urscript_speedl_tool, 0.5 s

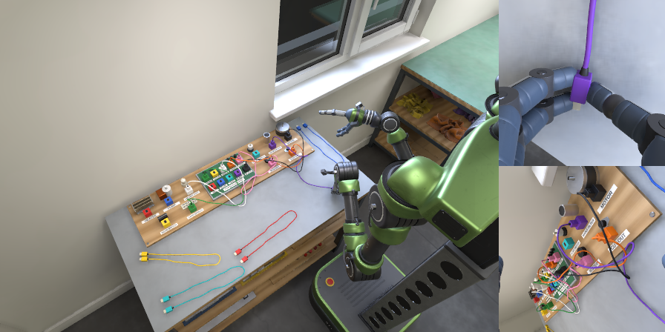R 345 970 975, -69 63 35, 64 76 -10, 126, tips 0 -75 146, 12 74 146, -12 74 146. L 369 1173 765, 0 100 0, 20 0 98, 5, tips 0 10 143, 12 -12 146, -12 -11 146. Base. Camera 1995, -1 79 61, 100 2 0

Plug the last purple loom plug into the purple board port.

speedl(in_tool([0.000, 0.000, 0.000, 0.00, 0.00, 0.00]), a=5) # right
rq_move(0) # right
set_thumb([0.000, 0.000, 0.000]) # right
set_index([0.000, 0.000, 0.000]) # right
set_middle([0.000, 0.000, 0.000]) # right
speedl(in_tool([0.115, -0.071, -0.020, 0.00, -0.01, 0.16]), a=5) # left
rq_move(255) # left
set_thumb([0.000, 0.000, 0.000]) # left
set_index([0.000, 0.000, 0.000]) # left
set_middle([0.000, 0.000, 0.000]) # left
set_base([0.000, 0.000, 0.000])
